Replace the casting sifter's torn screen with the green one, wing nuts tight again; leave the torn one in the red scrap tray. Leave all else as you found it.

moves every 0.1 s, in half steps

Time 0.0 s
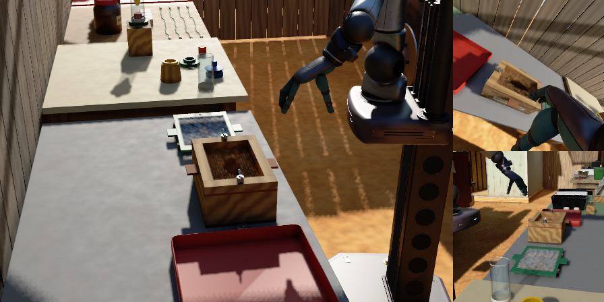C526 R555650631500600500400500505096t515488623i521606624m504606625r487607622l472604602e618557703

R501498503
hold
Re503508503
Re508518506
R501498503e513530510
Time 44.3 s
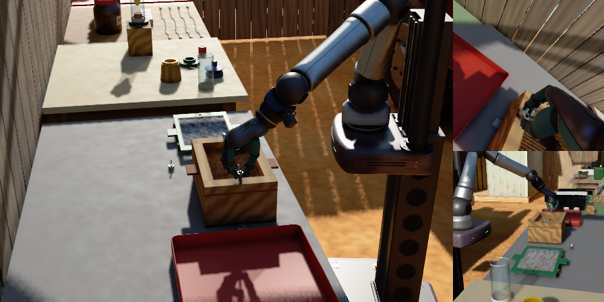C526 R512676597495600499401495485009t515534624i524558625m507558625r490541557l479541552e605588653

R499462502
R496462500
R486464497
R467476484
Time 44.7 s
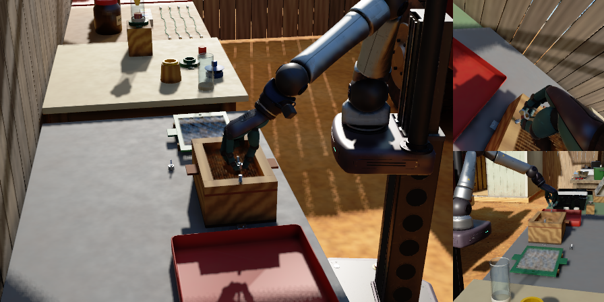C526 R511671596495600499401495485009t515534624i524558625m507558625r490542556l478541551e605587655

R444488473
R415500459
R393506450
R378510445
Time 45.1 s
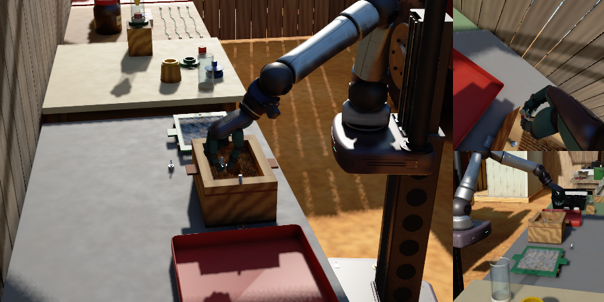C526 R500670591495600500401495485009t515534624i524558625m507558625r490542556l478541551e596591648

R373514441
R378524445
R387540449
R409568458
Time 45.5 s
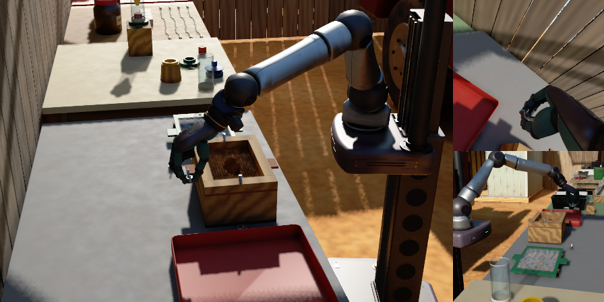C526 R482672582495600500401495485009t515534624i524558625m507558625r490542556l478541551e580604639

R427594466
R445616475
R456624480
R465614486
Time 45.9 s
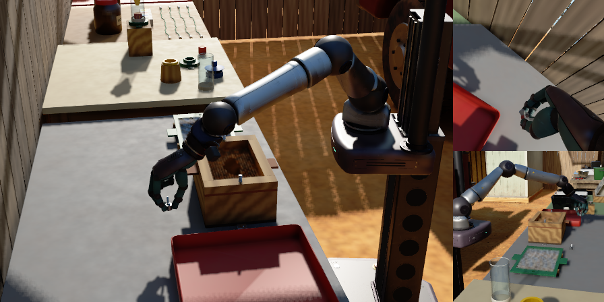C526 R469690576495600500401495485009t515534624i524558625m507558625r490542556l478541551e569618633

R473598487
R483574493
R493556497
R498544499
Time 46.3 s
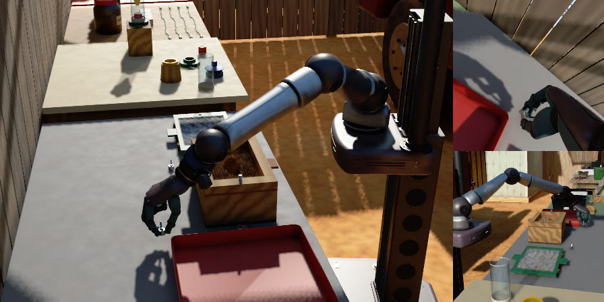C526 R465703574495600500401495485009t515534624i524558625m507558625r490542556l478541551e564627630

R500536500
R501526503
hold
hold
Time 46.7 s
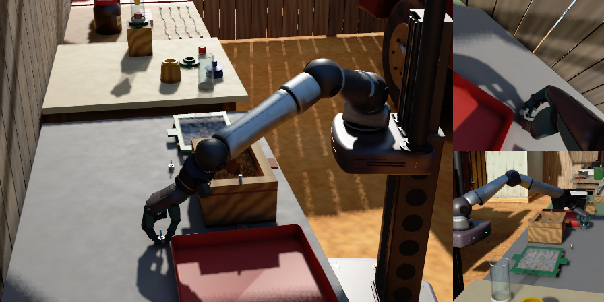C526 R465709574495600499401495485009t515534624i524558625m507558625r490542556l478541551e563629629

hold
R501504503t501508498i499496499m499496499
R501506503t500499500i500499500m500499500
Rt500498500i500502500m500502500
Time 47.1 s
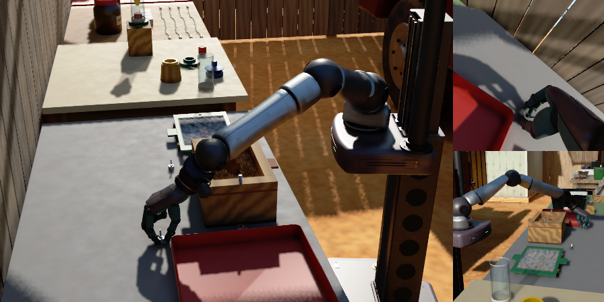C526 R464709574495600499401495485010t515534624i524559626m506558626r490542556l478541551e563629629

R504504502t500496500i500504500m501504500
R506488502t500489500i500511499m500511499r500499502l500499501
R505468504t500475500i499523499m500519499l500499504
R510434508t500472500i500518500m499519500r500499506l500499503
